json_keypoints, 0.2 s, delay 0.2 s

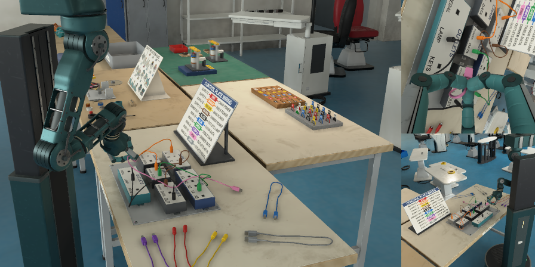R 124 205 1002, 27 61 -74, 79 30 54, 1, tips 0 -10 138, 6 3 135, -9 5 137. Base. Camera 681 -1324 1744, -18 91 -37, 98 19 0
{"arm": {"points": [91.1, 131.7, 1091.3, 115.7, 201.9, 996.6, 132.2, 208.1, 1007.8], "thumb": [0.0, -9.6, 137.5], "index": [5.9, 3.4, 134.8], "middle": [-8.5, 4.9, 137.5]}, "base": [0.0, 0.0, 0.000]}

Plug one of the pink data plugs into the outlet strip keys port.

{"arm": {"points": [96.3, 155.9, 1095.8, 122.6, 203.9, 988.5, 141.7, 200.6, 993.7], "thumb": [0.0, -4.7, 134.3], "index": [3.7, 2.3, 133.2], "middle": [-2.8, 1.1, 133.3]}}
